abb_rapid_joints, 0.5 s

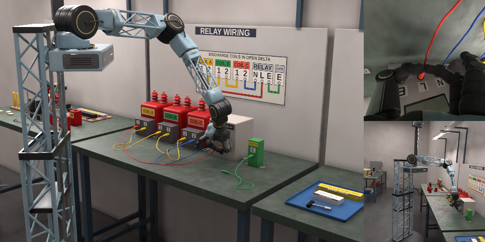R joints -45 91 -38 89 -67 -62 -22, 661 304 55, -1 48 -87, -80 52 30, 0, tips 0 -13 158, 30 95 176, 0 9 159, -30 95 176. Torso joints 921. Base. Camera 458 -1898 763, 1 97 -24, 100 -1 0
MoveAbsJ [-45.4,91.0,-38.3,88.7,-67.4,-61.8,-22.2], vmax, fine, tool0;
g_MoveTo 0.0;
Set_thumb [0.0,-12.5,157.9];
Set_index [30.3,94.8,176.3];
Set_middle [0.0,8.6,159.1];
Set_ring [-30.3,94.8,176.3];
Set_torso [921.4];
Set_base [0.0,0.0,0.0];

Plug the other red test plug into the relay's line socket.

MoveAbsJ [-45.3,90.9,-38.1,89.0,-67.1,-62.0,-22.7], vmax, fine, tool0;
Set_thumb [0.0,1.1,149.4];
Set_index [30.3,90.6,177.5];
Set_middle [0.0,-12.9,146.1];
Set_ring [-30.3,90.3,177.6];
Set_base [-0.1,0.0,0.0];
